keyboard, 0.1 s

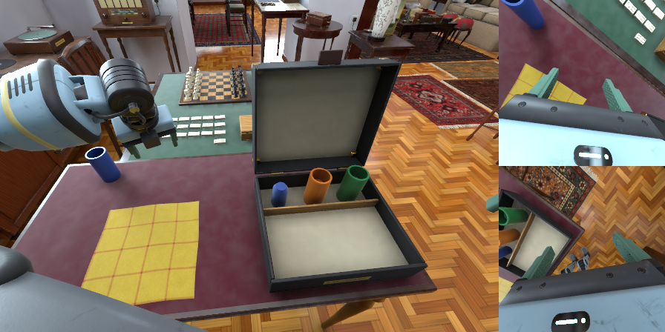R 422 271 151, 10 99 13, 82 -1 -57, 110. L -239 361 415, -17 92 35, 88 -2 47, 84. Base. Head 15 46. Camera 1326, 0 72 70, 100 0 0

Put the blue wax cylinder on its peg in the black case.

L> a24 w4 q3
